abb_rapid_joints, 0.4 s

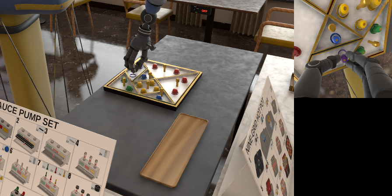R joints 85 31 -119 120 -69 -6 -51, 476 -142 58, -24 -6 -97, -65 -73 21, 11, tips 0 -17 176, 15 16 178, -15 18 178. Torso joints 831. Base. Camera 590 -1496 737, -3 85 -53, 100 5 2
MoveAbsJ [84.9,31.4,-119.1,120.3,-68.9,-5.8,-50.5], vmax, fine, tool0;
g_MoveTo 11.3;
Set_thumb [0.0,-16.7,176.3];
Set_index [15.2,16.0,177.8];
Set_middle [-15.2,18.1,177.6];
Set_torso [830.6];
Set_base [0.0,0.0,0.0];

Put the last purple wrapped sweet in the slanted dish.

MoveAbsJ [83.5,31.1,-119.5,118.9,-68.2,-6.9,-51.5], vmax, fine, tool0;
g_MoveTo 0.0;
Set_thumb [0.0,-10.2,173.9];
Set_index [15.2,10.2,175.8];
Set_middle [-15.2,12.2,175.6];
